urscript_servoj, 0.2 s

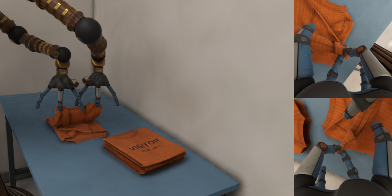R joints 92 66 -123 112 53 -77 -5, 422 -478 950, -7 -5 -100, 78 62 -9, 0, tips 0 -21 177, 115 0 177, 1 -3 177, -116 0 177. L joints -29 46 -83 78 51 -85 143, 245 -362 951, -10 -1 -99, -78 -62 8, 0, tips 0 16 177, 115 0 177, 0 -4 179, -115 0 177. Torso joints 614. Base. Camera -888 -1378 1489, 87 39 -30, 43 -90 7
servoj([1.6128, 1.1481, -2.1554, 1.9546, 0.9164, -1.3398, -0.0885]) # right
rq_move(255) # right
set_thumb([0.000, -0.021, 0.177]) # right
set_index([0.115, 0.000, 0.177]) # right
set_middle([0.001, -0.003, 0.177]) # right
set_ring([-0.116, 0.000, 0.177]) # right
servoj([-0.4976, 0.8083, -1.4487, 1.3622, 0.8933, -1.4763, 2.4920]) # left
rq_move(254) # left
set_thumb([0.000, 0.016, 0.177]) # left
set_index([0.115, 0.000, 0.177]) # left
set_middle([0.000, -0.004, 0.179]) # left
set_ring([-0.115, 0.000, 0.177]) # left
set_torso([0.614])
set_base([0.000, 0.000, 0.0000])

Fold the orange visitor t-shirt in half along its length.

servoj([1.6376, 1.1464, -2.1666, 1.9429, 0.9155, -1.3078, -0.1170]) # right
set_thumb([0.000, 0.004, 0.161]) # right
set_index([0.116, 0.000, 0.177]) # right
set_middle([0.000, -0.039, 0.145]) # right
set_ring([-0.115, 0.000, 0.177]) # right
servoj([-0.5287, 0.8096, -1.4433, 1.3312, 0.8841, -1.4633, 2.4966]) # left
rq_move(255) # left
set_thumb([0.000, -0.011, 0.159]) # left
set_middle([0.000, 0.038, 0.143]) # left
set_base([0.000, 0.000, 0.0004])
